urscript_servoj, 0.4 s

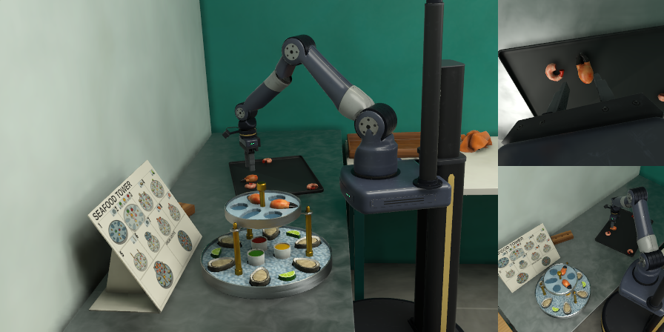R joints 40 55 73 0 52 -51, 463 -337 74, 0 1 -100, 19 -98 -1, 49. Torso joints 543. Base. Camera 588 1719 761, -6 -95 -32, -99 8 -7
servoj([0.6979, 0.9636, 1.2799, 0.0052, 0.9035, -0.8890])
rq_move(141)
set_torso([0.543])
set_base([0.000, 0.000, 0.0000])

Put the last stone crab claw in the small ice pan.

servoj([0.7147, 1.0050, 1.2486, 0.0034, 0.8867, -0.9317])
set_base([0.000, 0.000, 0.0004])
